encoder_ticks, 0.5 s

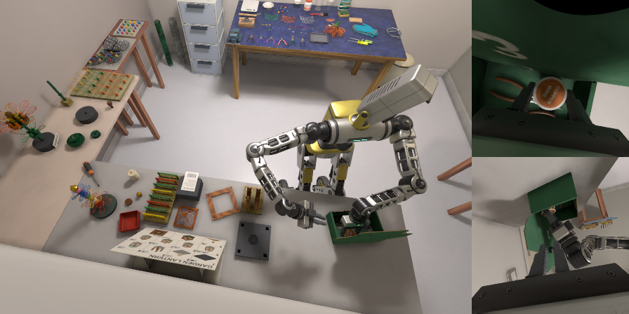R joints 75 79 -77 101 -33 55 -73, 453 -239 195, 25 87 -42, -96 28 0, 14. L joints 75 0 -82 79 54 -89 75, 495 -78 60, 36 -1 -93, -3 -100 0, 58. Torso joints 355. Base. Camera 685 -630 1232, -50 2 -86, 8 100 -2
2897,2944,1169,3199,1673,2671,1215,14,2906,2043,1115,2941,2660,1031,2898,58,355,0,0,2048

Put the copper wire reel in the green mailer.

2896,2943,1168,3199,1673,2670,1212,14,2864,2034,1080,2896,2626,1092,2893,55,356,0,0,2048
